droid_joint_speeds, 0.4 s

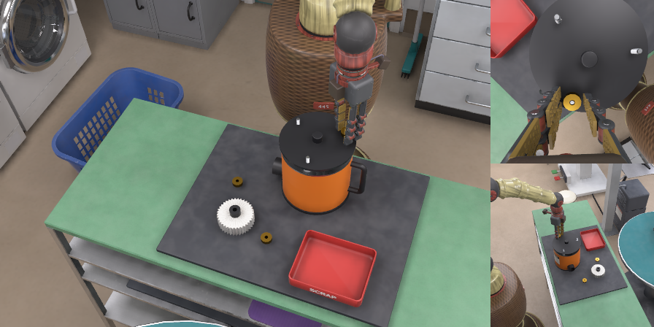R joints -6 0 30 99 0 50 59, 526 52 1081, 0 0 -100, -81 -59 0, 35. Torso joints 266. Base. Camera 1472 -16 2124, -62 -12 -78, -10 99 -7

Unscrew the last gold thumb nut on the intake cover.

[-0.01, 0.00, 0.00, 0.00, -0.01, 0.01, 2.10, 0.73, 0.000, 0.000, 0.000, 0.000]
